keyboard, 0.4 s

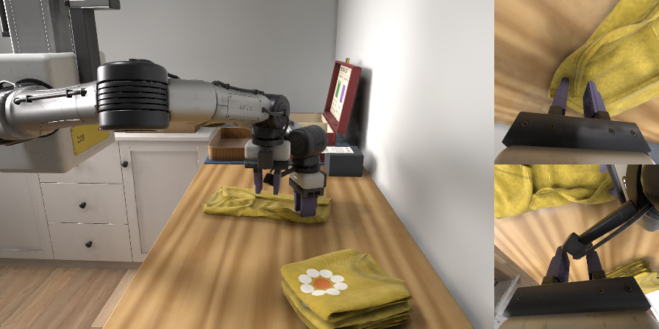R 42 315 814, 0 100 0, 98 0 -19, 29. L 140 402 884, 0 100 -1, -26 1 97, 27. Base. Camera 427, 0 31 95, 100 1 0

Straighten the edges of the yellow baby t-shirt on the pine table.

L> f6
